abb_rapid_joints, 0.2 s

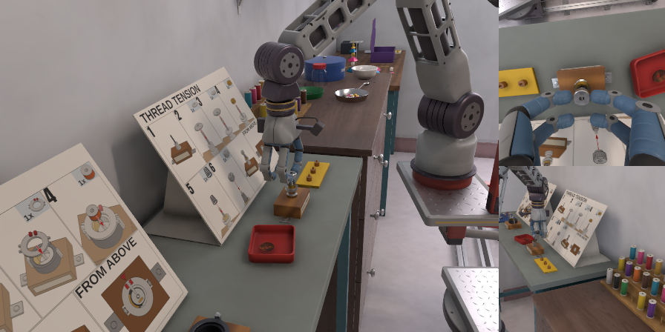R joints -36 23 97 0 60 -36, 763 319 73, 0 0 -100, 33 95 0, 22, tips 19 -19 131, 18 19 130, -18 19 130, -18 -19 130. Torso joints 276. Base. Camera 729 1150 484, 12 -90 -41, -99 -10 -7
MoveAbsJ [-35.5,23.4,97.0,0.0,59.8,-35.5], vmax, fine, tool0;
g_MoveTo 22.5;
Set_thumb [18.6,-19.3,130.7];
Set_index [18.4,19.2,130.4];
Set_middle [-18.4,18.9,130.0];
Set_ring [-18.4,-18.9,130.4];
Set_torso [276.0];
Set_base [0.0,0.0,0.0];

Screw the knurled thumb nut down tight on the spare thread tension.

MoveAbsJ [-36.3,24.1,96.0,-0.1,60.2,-62.6], vmax, fine, tool0;
g_MoveTo 22.7;
Set_thumb [18.6,-19.5,130.2];
Set_index [18.4,19.4,130.1];
Set_middle [-18.4,19.1,130.2];
Set_ring [-18.4,-18.4,130.6];
Set_base [0.0,-0.1,0.0];
